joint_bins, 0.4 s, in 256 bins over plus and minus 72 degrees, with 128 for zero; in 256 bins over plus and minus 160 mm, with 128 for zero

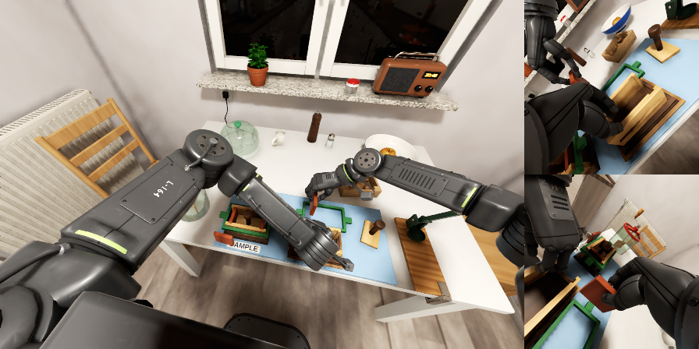R joints 78 37 -98 84 121 -50 -67, 514 -79 172, 1 8 -100, -11 99 8, 7, tips 13 30 104, 17 50 106, 3 49 106, -8 34 56, -18 33 50. L joints 82 1 -119 108 35 -78 116, 391 -91 120, -1 -1 -100, -99 15 1, 18, tips 13 -24 105, 19 -54 105, 4 -54 105, -8 -34 56, -18 -33 50. Torso joints 773. Base. Camera 131 14 691, 65 15 -75, 22 -98 0

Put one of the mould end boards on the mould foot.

119 161 131 153 134 132 115 0 128 128 128 128 128 128 128 128 128 128 128 128 128 128 128 145 160 111 150 110 167 100 58 128 128 128 128 128 128 129 128 128 128 128 128 128 128 128 127 128 128 128
